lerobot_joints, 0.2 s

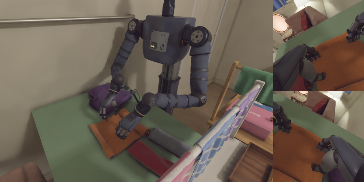R joints 22 18 -48 103 2 -74 66, 511 -34 868, 4 24 -97, 99 -16 0, 50, tips 15 14 124, 21 79 126, 4 79 125, -12 80 122, -28 82 109. L joints 17 20 -28 100 24 -65 26, 536 103 867, -4 -24 -97, -99 16 0, 50, tips 15 -15 124, 21 -79 126, 4 -79 126, -13 -80 122, -28 -82 110. Torso joints 789. Base. Camera 909 486 1441, -66 -54 -53, -65 76 3
{"right_j1.pos": 21.7, "right_j2.pos": 17.8, "right_j3.pos": -48.2, "right_j4.pos": 103.1, "right_j5.pos": 2.2, "right_j6.pos": -74.4, "right_j7.pos": 65.9, "right_grip.pos": 52, "right_thumb_x.pos": 14.7, "right_thumb_y.pos": 14.4, "right_thumb_z.pos": 124.3, "right_index_x.pos": 21.3, "right_index_y.pos": 79.0, "right_index_z.pos": 125.5, "right_middle_x.pos": 3.9, "right_middle_y.pos": 78.9, "right_middle_z.pos": 125.2, "right_ring_x.pos": -12.3, "right_ring_y.pos": 79.9, "right_ring_z.pos": 121.6, "right_little_x.pos": -27.8, "right_little_y.pos": 82.1, "right_little_z.pos": 109.4, "left_j1.pos": 16.5, "left_j2.pos": 20.0, "left_j3.pos": -28.0, "left_j4.pos": 99.6, "left_j5.pos": 23.8, "left_j6.pos": -65.2, "left_j7.pos": 26.1, "left_grip.pos": 52, "left_thumb_x.pos": 15.2, "left_thumb_y.pos": -14.5, "left_thumb_z.pos": 124.4, "left_index_x.pos": 21.4, "left_index_y.pos": -79.0, "left_index_z.pos": 125.5, "left_middle_x.pos": 3.8, "left_middle_y.pos": -79.1, "left_middle_z.pos": 125.5, "left_ring_x.pos": -12.6, "left_ring_y.pos": -79.5, "left_ring_z.pos": 121.9, "left_little_x.pos": -27.6, "left_little_y.pos": -81.6, "left_little_z.pos": 109.6, "t1.pos": 789.0, "forward.pos": 0.0, "left.pos": 0.0, "turn_left.pos": 0.0}

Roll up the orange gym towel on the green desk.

{"right_j1.pos": 26.4, "right_j2.pos": 16.5, "right_j3.pos": -46.6, "right_j4.pos": 95.8, "right_j5.pos": 5.4, "right_j6.pos": -71.3, "right_j7.pos": 63.0, "right_grip.pos": 56, "right_thumb_x.pos": 14.7, "right_thumb_y.pos": 12.2, "right_thumb_z.pos": 124.2, "right_index_x.pos": 21.3, "right_index_y.pos": 81.2, "right_index_z.pos": 125.5, "right_middle_x.pos": 3.9, "right_middle_y.pos": 81.5, "right_middle_z.pos": 125.2, "right_ring_x.pos": -12.3, "right_ring_y.pos": 81.5, "right_ring_z.pos": 121.6, "right_little_x.pos": -27.8, "right_little_y.pos": 83.6, "right_little_z.pos": 109.4, "left_j1.pos": 23.1, "left_j2.pos": 17.0, "left_j3.pos": -28.7, "left_j4.pos": 90.6, "left_j5.pos": 24.8, "left_j6.pos": -63.3, "left_j7.pos": 23.7, "left_grip.pos": 55, "left_thumb_x.pos": 15.2, "left_thumb_y.pos": -12.5, "left_thumb_z.pos": 124.4, "left_index_x.pos": 21.4, "left_index_y.pos": -81.2, "left_index_z.pos": 125.5, "left_middle_x.pos": 3.7, "left_middle_y.pos": -81.2, "left_middle_z.pos": 125.5, "left_ring_x.pos": -12.6, "left_ring_y.pos": -81.8, "left_ring_z.pos": 121.9, "left_little_x.pos": -27.6, "left_little_y.pos": -83.8, "left_little_z.pos": 109.6, "t1.pos": 789.1, "forward.pos": -0.1, "left.pos": 0.0, "turn_left.pos": 0.0}
